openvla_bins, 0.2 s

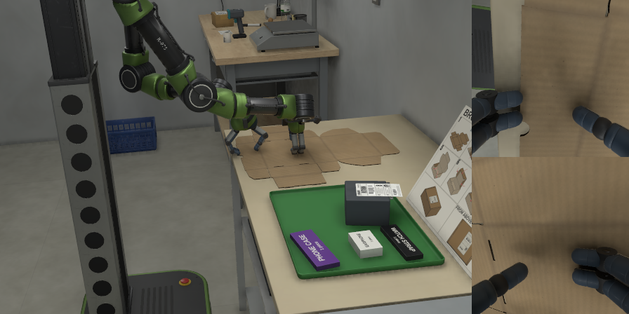R 200 -38 2072, 2 73 68, 15 67 -73, 43, tips 0 -31 130, 12 29 131, -12 29 130. L 42 -16 2067, 13 92 38, 98 -17 7, 49, tips 0 31 129, 12 -35 131, -12 -35 131. Base. Camera 1589, -5 -92 -38

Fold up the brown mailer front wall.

128 128 128 128 128 128 114 128 128 128 128 128 128 128 128 128 128 126 127 128 128 128 68 128 128 128 128 130 128 128 130 128 128 128 128
